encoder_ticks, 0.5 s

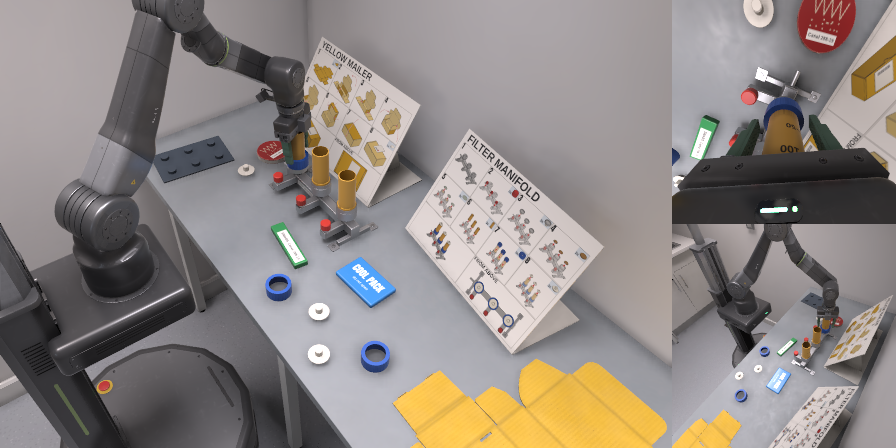R joints -21 47 82 -6 50 -94, 592 112 113, 4 -7 -100, 88 47 0, 70. Torso joints 490. Base. Camera -38 -951 1087, 41 57 -71, 82 -58 0
1812,2586,2982,1980,2619,981,70,490,0,0,2048

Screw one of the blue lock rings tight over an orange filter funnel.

1718,2604,3071,1635,2592,1333,70,490,0,0,2048
